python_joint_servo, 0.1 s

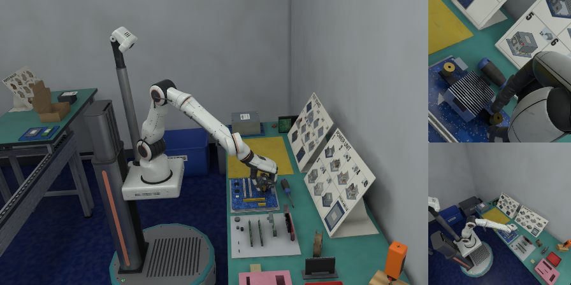R joints 37 20 99 29 52 -94, 610 -266 52, 0 -1 -100, 96 28 -1, 8, tips 18 45 176, 27 87 178, 9 64 99, -14 59 88, -31 58 79. Torso joints 429. Base. Camera 513 -1717 1048, -7 89 -46, 100 3 -9
arm.servo_j([0.644, 0.350, 1.733, 0.499, 0.913, -1.641])
arm.gripper.move(0.008)
arm.move_thumb(0.018, 0.045, 0.176)
arm.move_index(0.027, 0.087, 0.178)
arm.move_middle(0.009, 0.064, 0.099)
arm.move_ring(-0.014, 0.059, 0.088)
arm.move_little(-0.031, 0.058, 0.079)
torso.move(0.429)
base.move(0.000, 0.000, 0.000)

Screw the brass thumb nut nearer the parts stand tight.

arm.servo_j([0.644, 0.350, 1.732, 0.498, 0.913, -1.640])
arm.gripper.move(0.000)
arm.move_thumb(0.005, 0.053, 0.176)
arm.move_index(0.038, 0.079, 0.178)
arm.move_middle(0.009, 0.063, 0.099)
arm.move_little(-0.030, 0.058, 0.079)
